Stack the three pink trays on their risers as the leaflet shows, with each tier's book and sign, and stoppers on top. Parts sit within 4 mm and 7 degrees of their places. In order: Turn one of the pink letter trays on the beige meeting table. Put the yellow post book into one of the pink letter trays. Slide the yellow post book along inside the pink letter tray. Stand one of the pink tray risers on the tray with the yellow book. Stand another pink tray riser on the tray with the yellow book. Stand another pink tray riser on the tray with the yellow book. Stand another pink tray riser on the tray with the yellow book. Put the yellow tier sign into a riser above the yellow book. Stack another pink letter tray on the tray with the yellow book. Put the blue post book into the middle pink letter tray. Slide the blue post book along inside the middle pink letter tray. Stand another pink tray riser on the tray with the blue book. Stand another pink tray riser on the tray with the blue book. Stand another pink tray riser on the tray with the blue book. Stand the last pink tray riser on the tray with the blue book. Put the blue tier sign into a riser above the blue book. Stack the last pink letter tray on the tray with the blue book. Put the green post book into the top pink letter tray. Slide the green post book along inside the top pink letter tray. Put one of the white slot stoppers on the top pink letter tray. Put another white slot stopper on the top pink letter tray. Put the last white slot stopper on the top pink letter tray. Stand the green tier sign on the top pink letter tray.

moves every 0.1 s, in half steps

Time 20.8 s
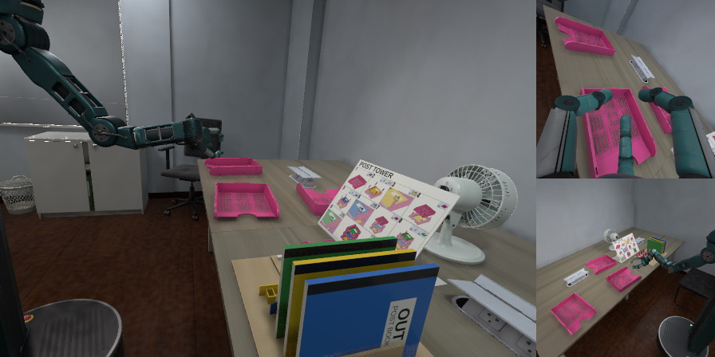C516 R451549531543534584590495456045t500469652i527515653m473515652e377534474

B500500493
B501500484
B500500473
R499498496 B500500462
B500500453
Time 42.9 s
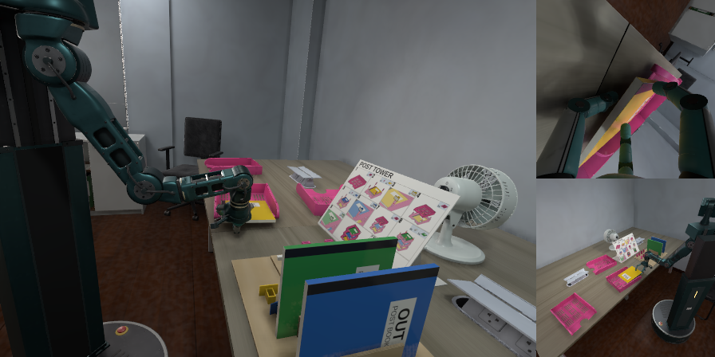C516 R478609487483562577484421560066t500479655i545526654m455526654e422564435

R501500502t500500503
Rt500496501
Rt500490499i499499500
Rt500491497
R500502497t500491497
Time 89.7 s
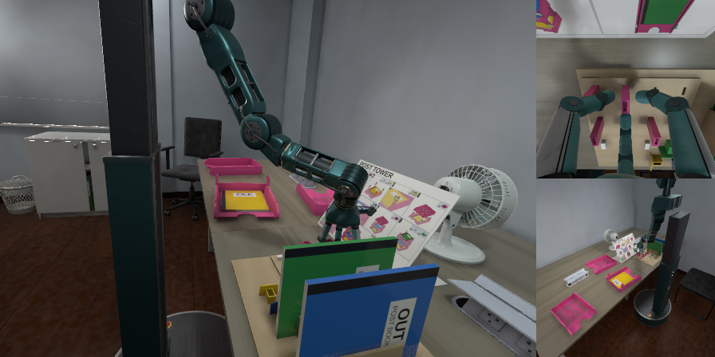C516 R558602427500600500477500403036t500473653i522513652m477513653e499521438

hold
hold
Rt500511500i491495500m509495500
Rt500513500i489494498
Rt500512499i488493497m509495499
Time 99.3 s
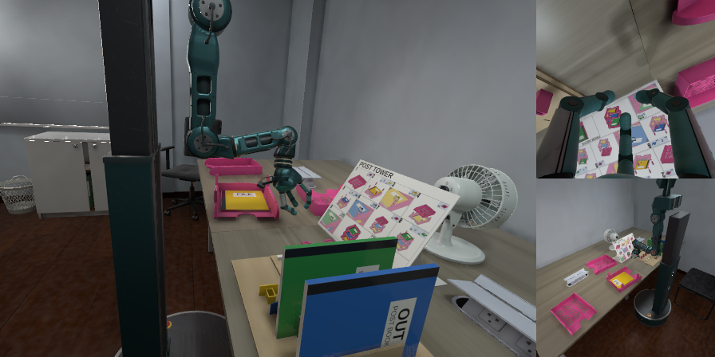C516 R536588472543589516554461574036t500474652i523513652m478513653e455534458

R583502384457448529500
R580500383463452537500
R578500387469458543500
R568508404477464542500
R556514428483472535500
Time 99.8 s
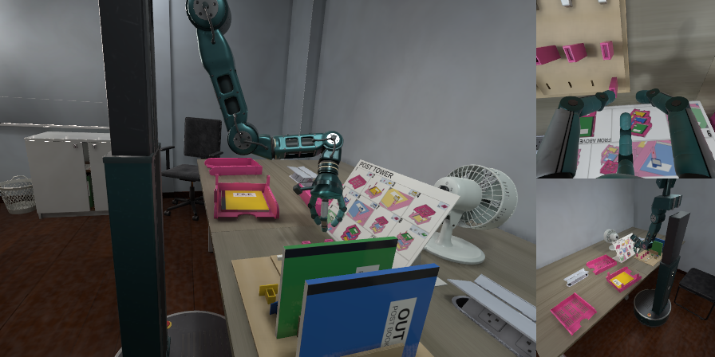C516 R553589444507600502528496596036t500474652i523513652m478513653e485530459

R532526459491484522500
R511530484
R499524498
hold
hold
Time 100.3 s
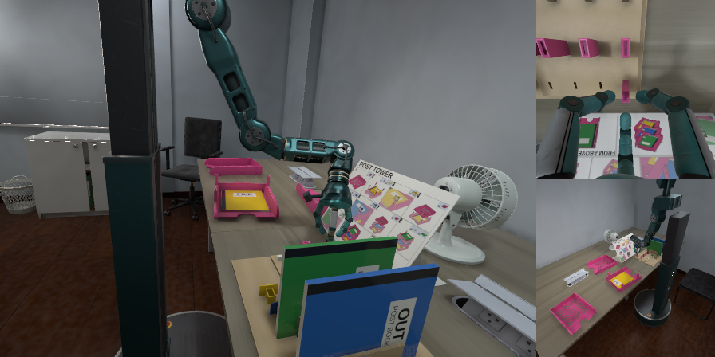C516 R555594441500600500524500597036t500474652i523513652m478513653e494526459

hold
hold
R501514502
R501526502
R501532502
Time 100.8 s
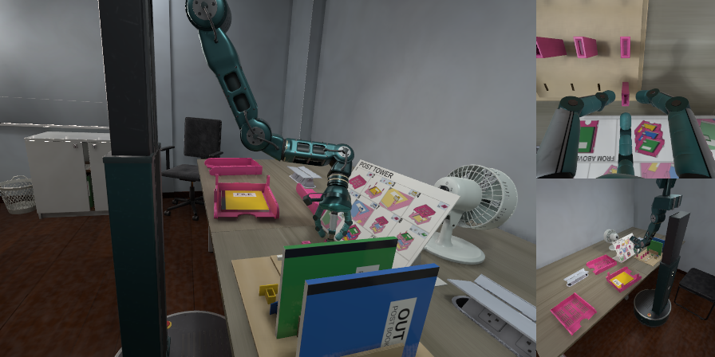C516 R556597441500600500523500597036t500474652i523513652m478513653e495526459

R501528502
R501526502
R500522500
R500514500
hold
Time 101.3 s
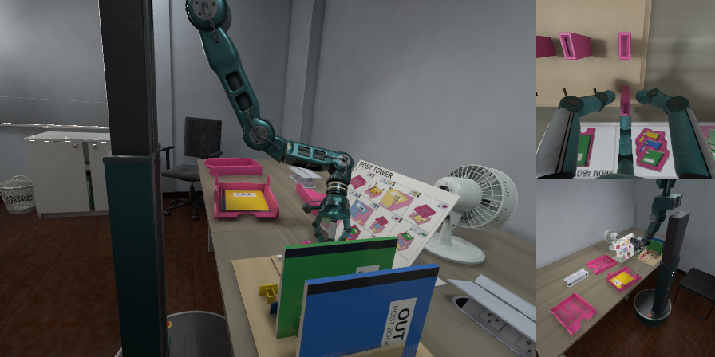C516 R556603441500600500524500597036t500474652i523513652m478513653e497525459

hold
hold
Rt500513500i492496501m509495500
Ri489494498
Rt500512500i489493498m509495500
Rt500505500i487493496
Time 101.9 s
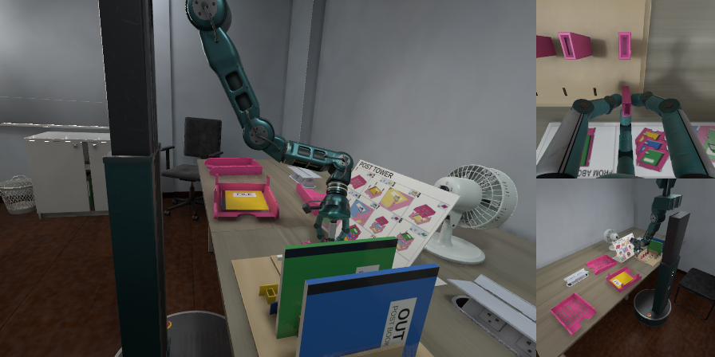C516 R556603441501600500523500597014t500486653i514508651m486508653e497525459

Ri488493495
Rt500505499i487493494
Rt500507497m503498498
Rt500510495
Rt500512494m505497497
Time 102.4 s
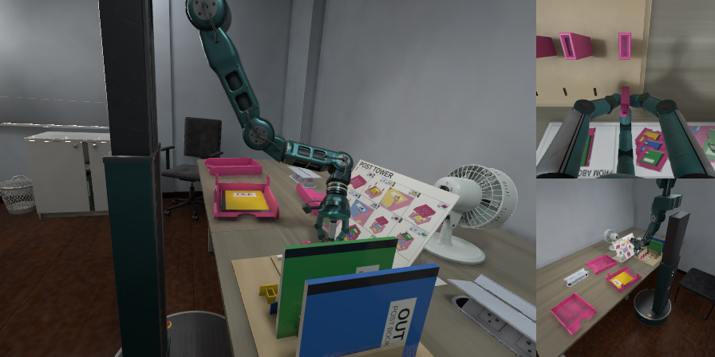C516 R556603441501600500523500597012t500486653i511506652m487508653e497525459

Rt500514493m505497497
hold
hold
R500488500
R500474500
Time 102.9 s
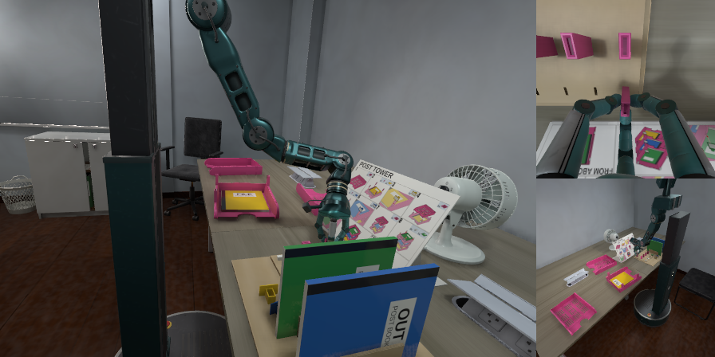C516 R556601441501600500523500597011t500486653i511507652m487507652e496525459

R500460500
R500452500
R500448500
R500452500
R500470500
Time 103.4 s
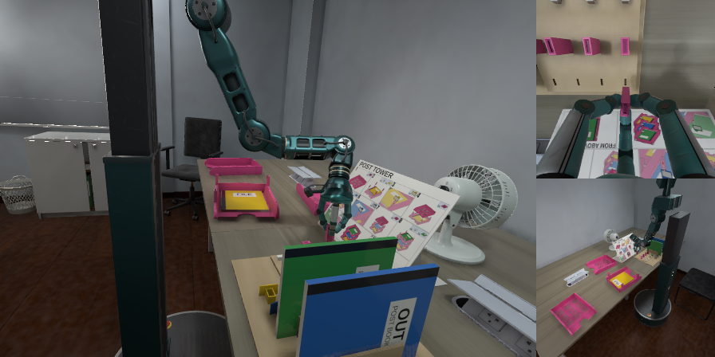C516 R556589441501600500523500597011t500486653i511507652m487507652e494527459

hold
hold
hold
R492498519498492501500
R479496543498480501500
R466494575498464501500
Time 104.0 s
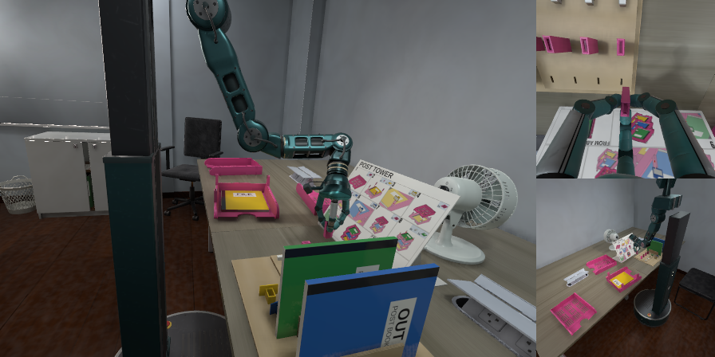C516 R554589445500600499517501598011t500486653i511507652m487507652e491528460

R456492598498452501500
R446490612498442501500
R443490617500438500500
R443490617501438502500
R441490619501438502500
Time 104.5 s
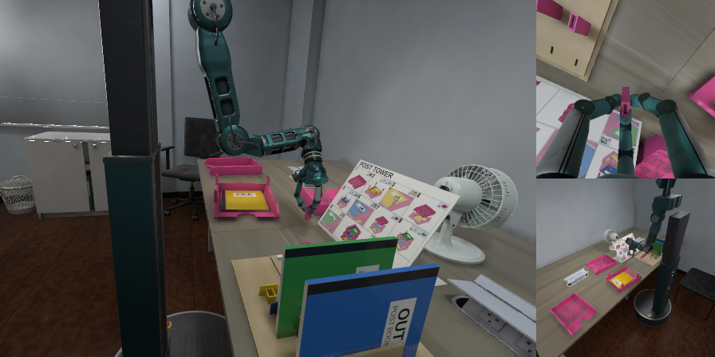C516 R541586473500600498469502595011t500486653i511507652m487507652e475532465

R440488617501436502500
R440488617501434502500
R440488617501434502500
R440488617503436500500
R442490613503440500500
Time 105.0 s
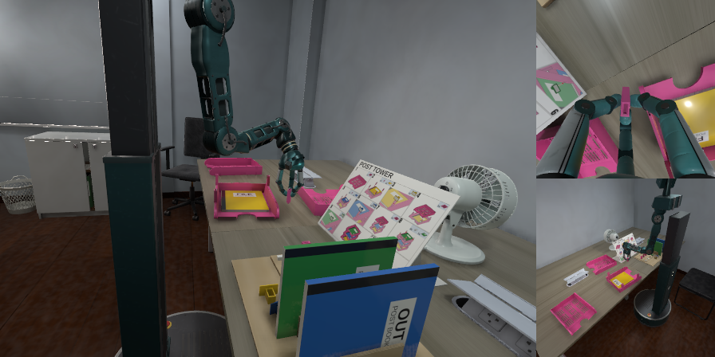C516 R526583502501600497422503563011t500486653i511507652m487507652e467533467

R446492602501444502500
R459502583501454502500
R471514559502468503500
R485526534502484503500
R494530512501494502500
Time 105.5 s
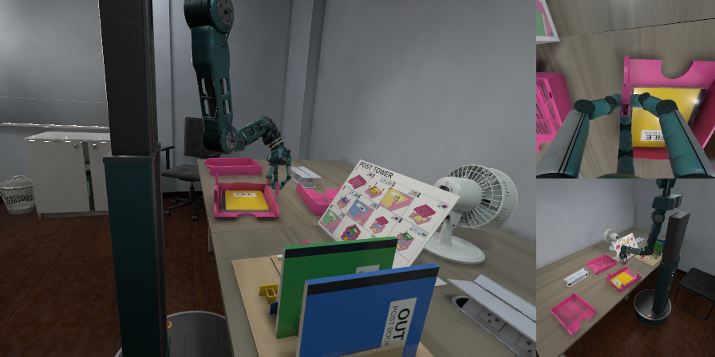C516 R516585521501600498406502533011t500486653i511507652m487507652e466533471

R500522500
hold
hold
hold
hold
R500502500
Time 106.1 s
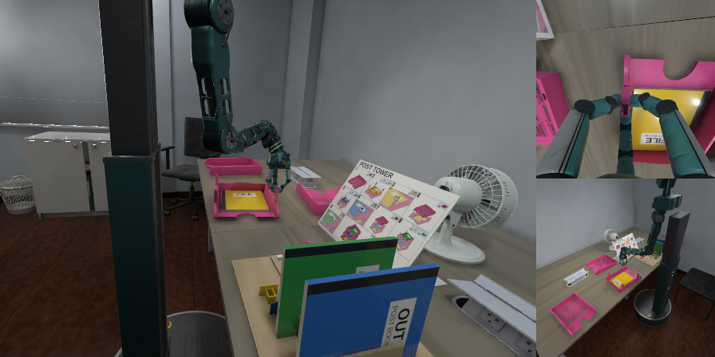C516 R516588521501600498405501532011t500486653i511507652m487507652e466533471

R501506502
R501508502
R501508502
R500510500
R500510500
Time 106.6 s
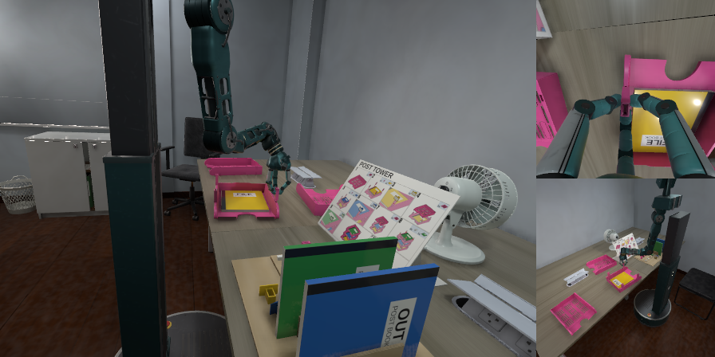C516 R517590521501600498405501532011t500486653i511507652m487507652e466533471

R500510497
R502510499
R500510500
R500510500
R500508500
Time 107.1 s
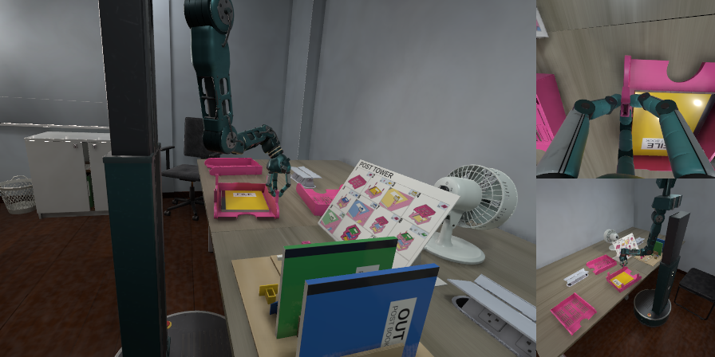C516 R517592521501600498405501532011t500486653i511507652m487507652e466533471

hold
hold
hold
R500502500t500489498i507504499m492505499
Rt500491497
Rt500491497i507504499m493504499
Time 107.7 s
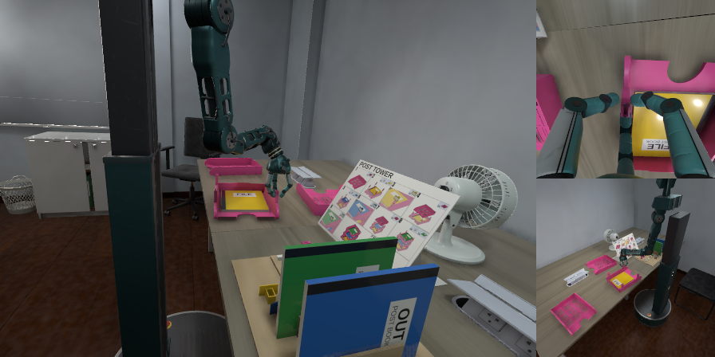C516 R517593521501600498405501532024t500479651i516509650m482511651e466533471

Rt500491500i508505501m495503501
Rt500497502i504502502m498501501
Rt500500502m500500501
hold
Rt500502500
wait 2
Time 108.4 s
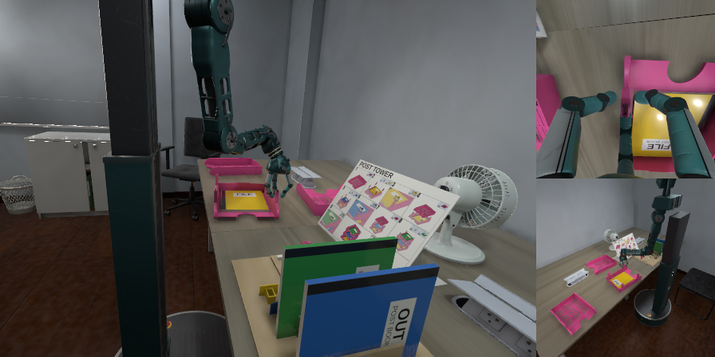C516 R517593521501600498405501532031t500476652i521512652m480512652e466533471

R500476500i498499500m501499500
R499452496t500505498i493496497m506496497
R502440476503508500500t500501500i498499499m502499499
R503442448504516502500t500505498i494496497m506496497
R506458408504526505500t500498502i503502502m497502502
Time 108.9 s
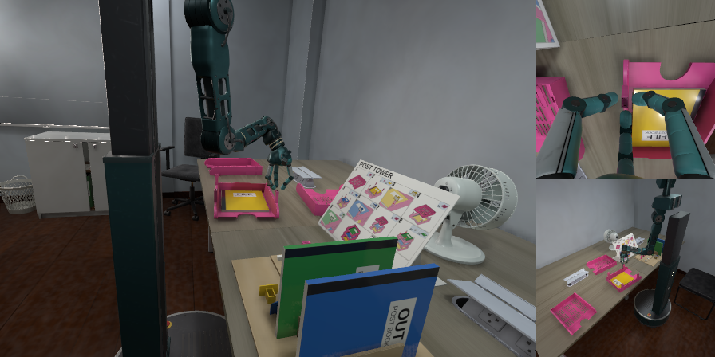C516 R517582516501600500407501537023t500479651i517510651m483510650e465533468

R508478377502532506500t500498501
R509494358501536504500
R507504358501534504500
R504512358498532504500
R501516357495530504500
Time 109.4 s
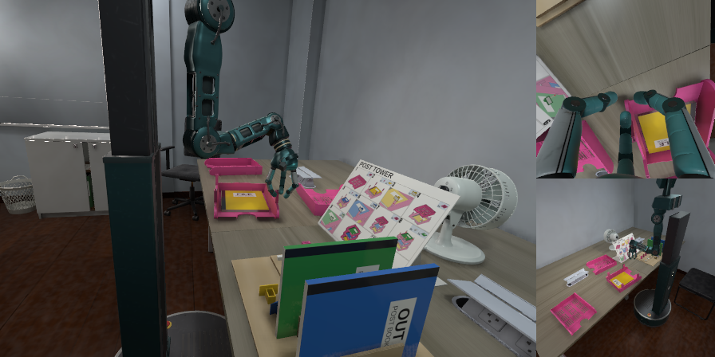C516 R518580482496600503422495562029t500477652i520511653m480511652e453534455

R499518358494528502500
R497520358496528501500
R494524358497530500500
R491526357496530498500
R488526360496530498500
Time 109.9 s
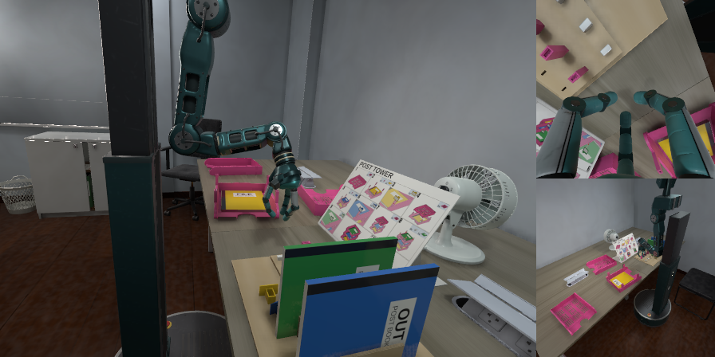C516 R517585447495600503440495580029t500477652i520511653m480511652e443533459

R485526359496530498500
R485526359496532498500
R484524358495532496500
R483522360496528495500
R481520367495526496500
